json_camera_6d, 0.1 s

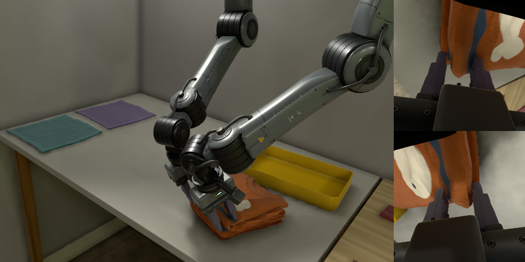R 1 164 988, 29 78 56, -82 50 -28, 36. L 66 212 887, 29 78 56, 82 -51 27, 35. Base. Camera 612, 6 -91 -40
{"right": {"position": [0.001, 0.164, 0.988], "rotation": [0.495, 0.378, -0.782, -0.820, 0.502, -0.276], "gripper": 0.036}, "left": {"position": [0.066, 0.212, 0.887], "rotation": [-0.494, -0.376, 0.784, 0.819, -0.505, 0.273], "gripper": 0.035}, "base": [0.000, 0.000, 0.000]}

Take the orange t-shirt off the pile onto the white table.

{"right": {"position": [-0.005, 0.161, 0.983], "rotation": [0.494, 0.381, -0.781, -0.840, 0.439, -0.318], "gripper": 0.042}, "left": {"position": [0.059, 0.210, 0.882], "rotation": [-0.501, -0.378, 0.778, 0.836, -0.445, 0.322], "gripper": 0.045}, "base": [0.000, 0.000, 0.000]}
